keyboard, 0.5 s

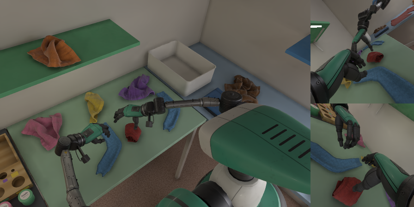R -66 926 727, -27 96 4, -95 -27 18, 90, tips 15 -6 124, 21 99 125, 4 99 125, -13 100 122, -28 99 105. L -155 922 635, 34 86 37, -56 51 -65, 14, tips 15 -32 124, 21 -61 125, 4 -62 125, -13 -62 122, -28 -64 109. Base. Camera 1015, 6 72 69, 100 -9 0

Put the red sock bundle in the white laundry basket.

R> d30 f16 s10 e2 l1 z6 thumb 0 -3 0 index 0 3 0 middle 0 3 0 ring 0 3 -1 little 0 1 -1 L> x1
